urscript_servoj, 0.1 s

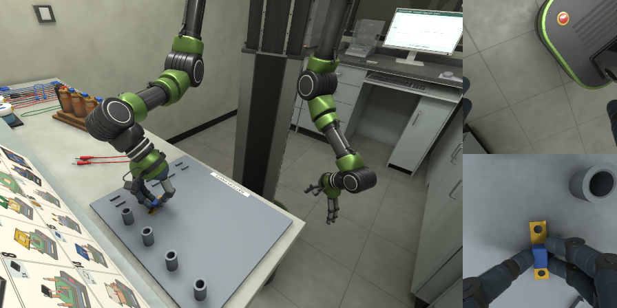R joints -3 18 74 40 -97 85, 564 -126 881, -1 0 -100, 20 -98 0, 9, tips 0 -13 145, 12 13 146, -12 13 146. L joints 46 -12 69 -1 -106 0, 167 316 674, -11 -10 -99, -69 -71 15, 126, tips 0 75 145, 12 -74 147, -12 -74 147. Torso joints 732. Base. Camera 915 192 1337, -79 -26 -56, -35 93 6
servoj([-0.0498, 0.3199, 1.2857, 0.6969, -1.6945, 1.4825]) # right
rq_move(236) # right
set_thumb([0.000, -0.013, 0.145]) # right
set_index([0.012, 0.013, 0.146]) # right
set_middle([-0.012, 0.013, 0.146]) # right
servoj([0.8080, -0.2032, 1.2085, -0.0190, -1.8497, -0.0084]) # left
rq_move(0) # left
set_thumb([0.000, 0.075, 0.145]) # left
set_index([0.012, -0.074, 0.147]) # left
set_middle([-0.012, -0.074, 0.147]) # left
set_torso([0.732])
set_base([0.000, 0.000, 0.0000])

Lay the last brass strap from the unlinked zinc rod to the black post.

servoj([-0.0165, 0.2857, 1.4313, 0.7092, -1.7680, 1.5707]) # right
rq_move(255) # right
set_thumb([0.000, -0.004, 0.142]) # right
set_index([0.012, 0.006, 0.144]) # right
set_middle([-0.012, 0.006, 0.144]) # right
servoj([0.8086, -0.2041, 1.2096, -0.0193, -1.8496, -0.0089]) # left
set_base([0.000, 0.000, -0.0002])
